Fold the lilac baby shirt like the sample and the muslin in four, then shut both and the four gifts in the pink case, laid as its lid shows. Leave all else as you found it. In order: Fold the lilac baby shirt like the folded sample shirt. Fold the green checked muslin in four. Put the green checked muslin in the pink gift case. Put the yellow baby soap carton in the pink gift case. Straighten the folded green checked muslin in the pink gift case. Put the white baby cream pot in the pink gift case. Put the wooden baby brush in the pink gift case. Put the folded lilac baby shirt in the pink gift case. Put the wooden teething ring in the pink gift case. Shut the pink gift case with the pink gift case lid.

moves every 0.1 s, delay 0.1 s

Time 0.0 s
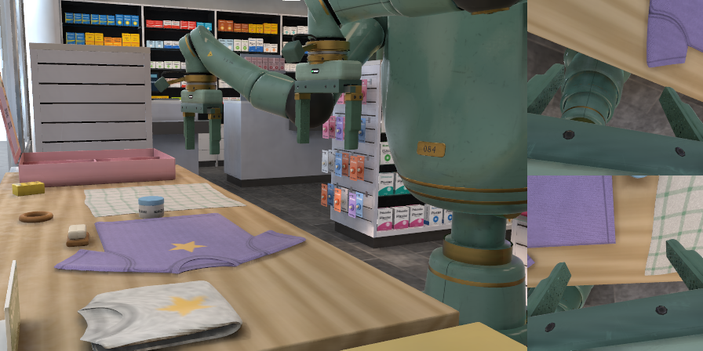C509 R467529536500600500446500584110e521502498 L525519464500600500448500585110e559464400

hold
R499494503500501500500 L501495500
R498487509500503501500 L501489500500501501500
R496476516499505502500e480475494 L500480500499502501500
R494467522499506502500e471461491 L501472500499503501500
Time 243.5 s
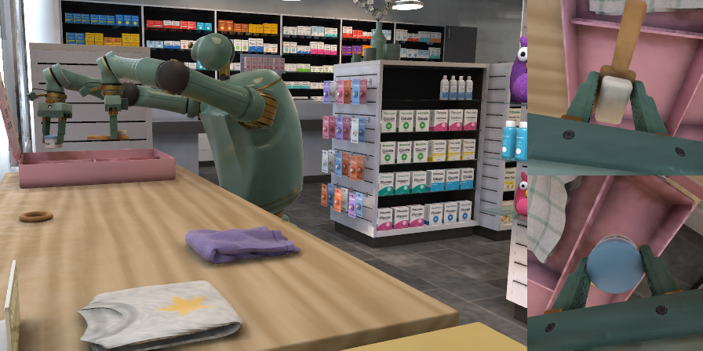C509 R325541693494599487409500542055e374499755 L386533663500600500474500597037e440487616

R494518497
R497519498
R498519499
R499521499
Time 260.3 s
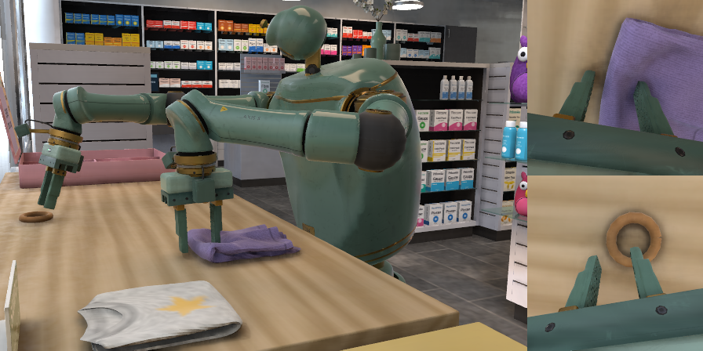C509 R386558524475595480438500579035e445507593 L473563468504600502591496540046e541515449

hold
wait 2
R500500499500499500500 L501502501501500497500
R499502498500497500500 L501503501502500494497
R499504497500496500500 L501503500503500493500
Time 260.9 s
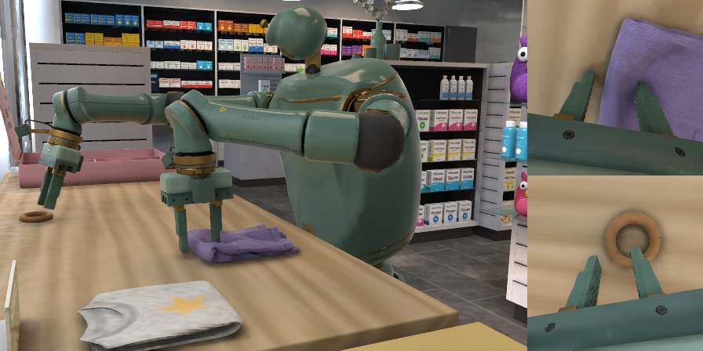C509 R386558524475595480437500578035e445508592 L473563468507600503591493540046e539514449

R499505497500495501500 L502502501503500494494
R498508496500496501500 L503501501502500496500
R497511496500497501500 L503501501501500497493
R498510497 L504501502501500498500
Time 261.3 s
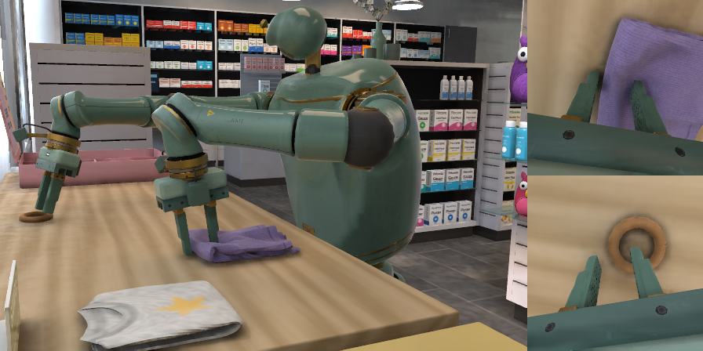C509 R386561523476595479433500574035e447509589 L474564469514599507590484540037e537514450

R499508499500499500491e512503485 L505500502501500498494
Re509501490 L505500502
R500501500500500500493 L504500502500500498494
L504499502500500499500
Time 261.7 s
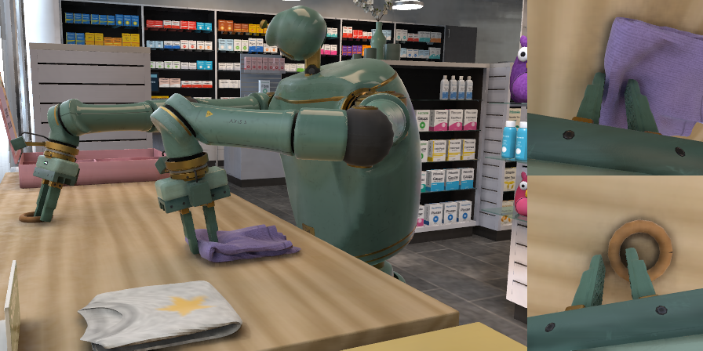C509 R385564522476595478432500573018e452511583 L475564469517598508590481540019e536513450

R501500500500500500482 L504499501500500500494
R501499500 L504499501
L504499501500500500493
L503499501500500500493
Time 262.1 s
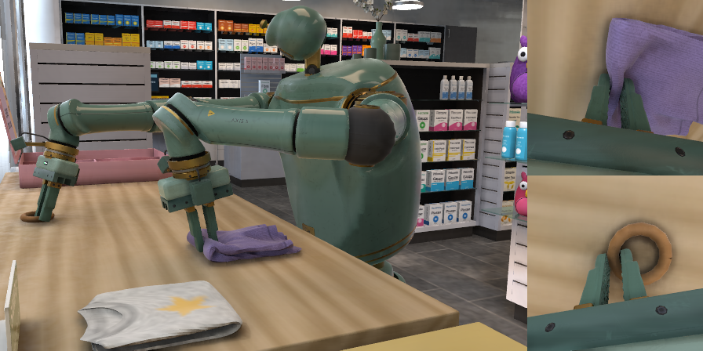C509 R385565522477595478432500573015e452511583 L476563470518598508590481540014e537513450

R500499500 L503499501
hold
hold
hold
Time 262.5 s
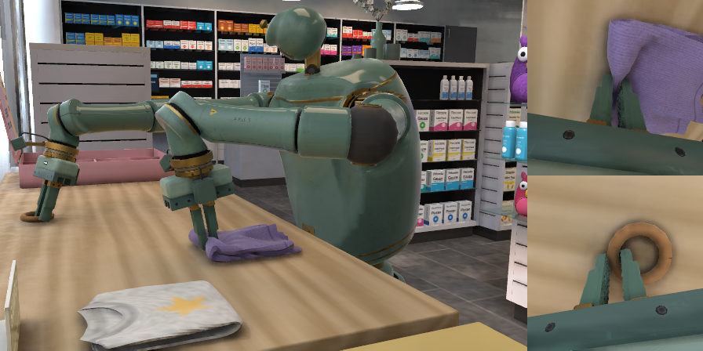C509 R385565522476595478432500573015e452511583 L477563470518598508590481540008e538513449

hold
R502491502e484497520 L502498501
R505483505e474493537 L503495501499500502500
R509476514500501500500 L503491502498500504500
R513474521499502500500 L504488502498500505500
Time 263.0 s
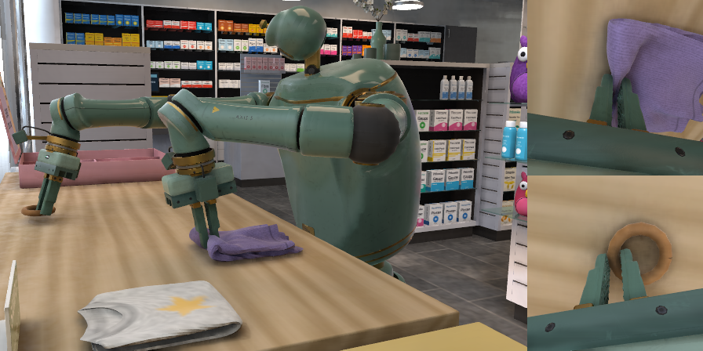C509 R386561523476595478432500573015e446509590 L478561470516598507590483540008e539512449

R513479530499503500500 L504486502498500505500
R511487537500504499500 L504486502498500505500
R510492539500505499500 L504486502498500504500
R510493539500506499500 L504487502498500504500
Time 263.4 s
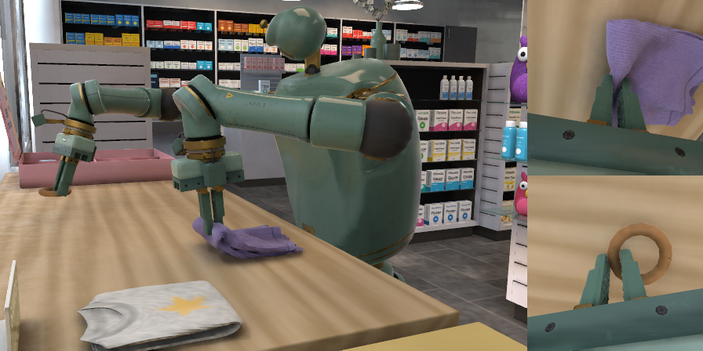C509 R391553538474594479436500577015e435504617 L479555471508600504591491540008e544510448

R510493540501506499500 L504486502498500504500
R510493539501505499500 L505486502498500504500
R510493539500505499500 L505487502498500504500
R510493539500506499500 L505487502498500504500
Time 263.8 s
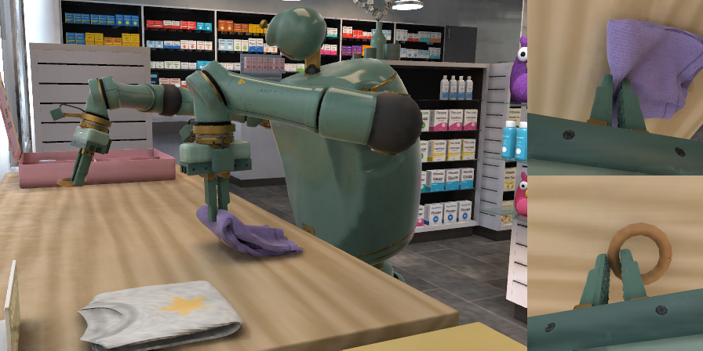C509 R395550554473594481443500582015e433501634 L481550472502600500591498540008e547508447

R510494539501506499500 L504486502499500504500
R509494537501505499500 L504487502499500504500
R508495531500504500500e506491530 L504490502499500503500
R506496524500503500500e505494522 L503492502499500502500
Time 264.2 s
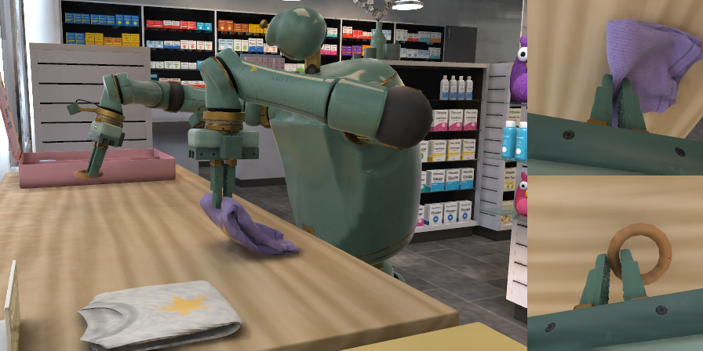C509 R398548569472594483449500586015e435499649 L483545472496600499591504540008e550506447

R503497513 L502495501
R501499504501501499500
hold
hold
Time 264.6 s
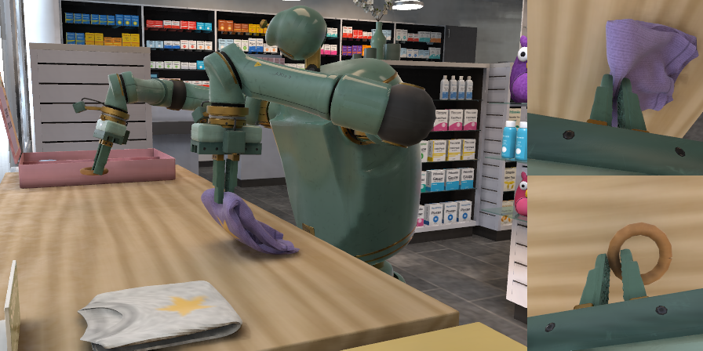C509 R399548572472595484451500587015e435498651 L483544473496600498591505540008e551505447

hold
hold
R501497500 L501497500
R501491501e502496501 L501492501499500501500e502494501
R501484501499500501500e505490501 L501484501e503486503
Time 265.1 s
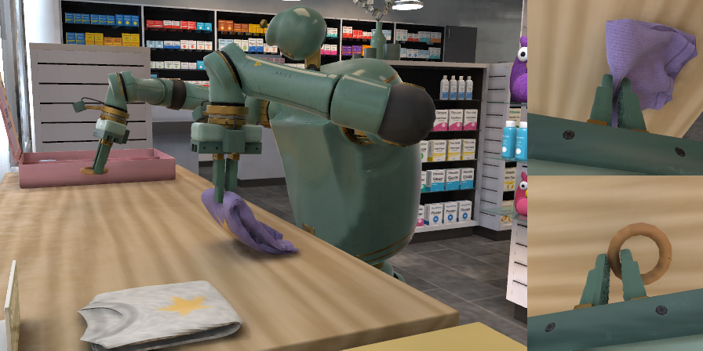C509 R399547572472595484450500587015e435498651 L483543473496600498591505540008e551505447

R502477501e507483500 L502478501e504478505
R502473501e508479498 L502474501e504474505
R501470501e508477497 L501470501e503472505
R501472501e508477497 L501471500e503473505
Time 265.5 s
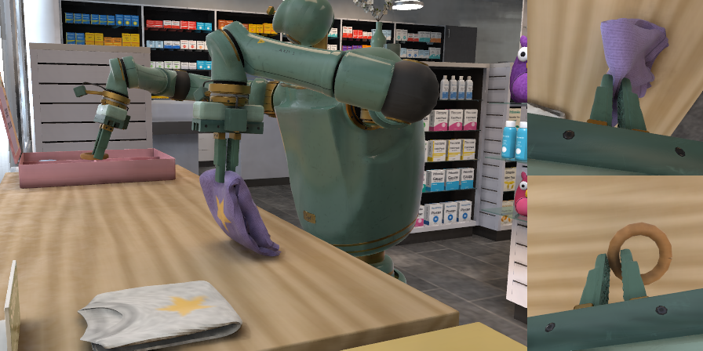C509 R399537572471594483450500587015e438491651 L483534473495600498591506540008e552497448

R501474501e507478497 L501474500500500501500e503474505
R500478500e506480497 L501479500e503477505
R500479500e506481497 L500479500e502478505
R500479500e506481498 L500479501e501478505
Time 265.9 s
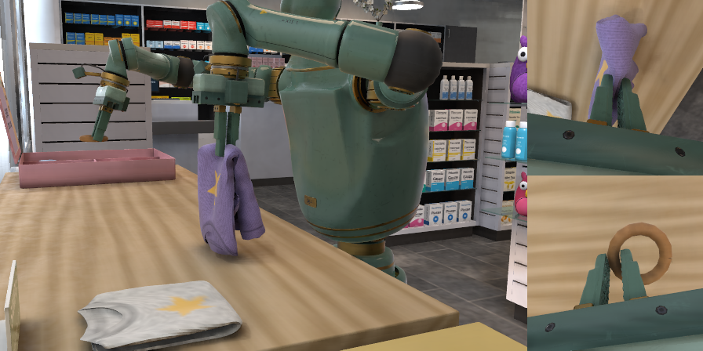C509 R399526572471594484450500587015e441482650 L483523473494600498591506540008e553486451

R501481501e506483498 L500480501e501480504
R501482500e506484497 L501482500e501481504
R500479500e506482497 L500479499e501478505
R500478500e506481497 L501478500e501477505
